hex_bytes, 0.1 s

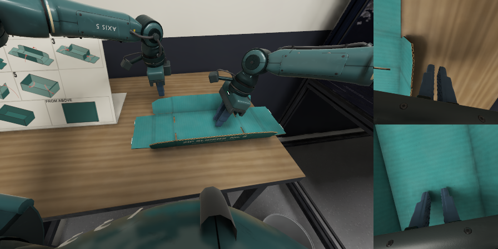R 108 358 371, -34 94 -4, -12 0 99, 20. L -95 316 483, 3 99 17, -11 -16 98, 7. Base. Head 8 46. Camera 1177, 0 71 70, 100 0 0

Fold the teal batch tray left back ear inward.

7EA7FC820800800800D2481E7798148007E87F8FF9800800800800800
